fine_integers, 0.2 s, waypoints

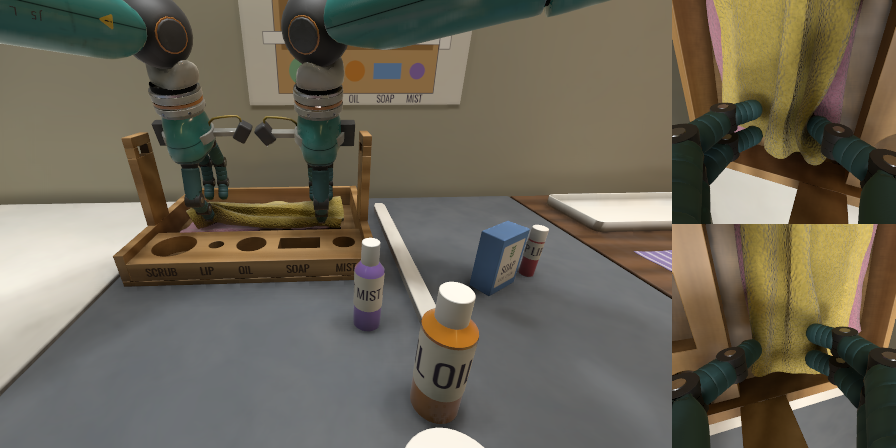R 637 -58 821, 30 -3 -95, 95 -9 30, 34, tips 0 -26 146, 12 25 147, -12 25 147. L 674 116 820, 29 -2 -96, -95 9 -29, 35, tips 0 27 145, 12 -25 146, -12 -25 146. Base. Head -9 26. Camera 194 -14 999, 89 -14 -43, -15 -99 0
63683,-5763,82145,21487,19435,2964,3410,0,-2639,14558,1151,2511,14673,-1151,2452,14662,67390,11570,82012,-19728,21586,-3181,3456,0,2699,14543,1152,-2478,14639,-1152,-2456,14607,0,0,0,-1506,4498

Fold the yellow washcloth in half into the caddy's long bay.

63782,-5778,82345,21484,19436,2966,4110,0,-2959,14546,1152,2806,14661,-1152,2781,14635,67489,11554,82312,-19725,21592,-3188,4131,0,2986,14522,1152,-2778,14639,-1151,-2906,14606,-5,-3,1,-1478,4496
